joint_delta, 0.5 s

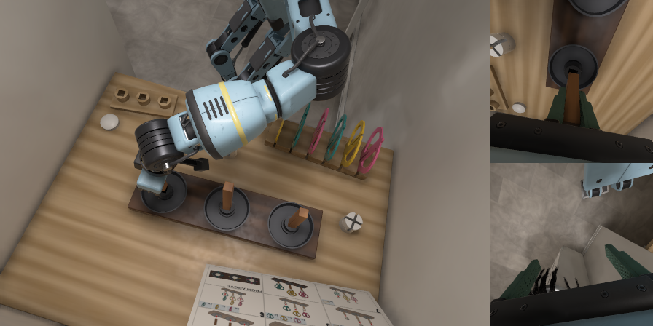R joints 47 115 21 135 -44 99 -131, 255 -338 399, 0 0 -100, 0 100 0, 110. L joints -37 105 51 83 106 -66 -37, 508 549 143, 17 -13 -98, 62 78 1, 19. Torso joints 395. Base. Camera 464 832 834, -21 -32 -92, -91 41 7

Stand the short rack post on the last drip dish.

L488505495497504516498481 B500500500
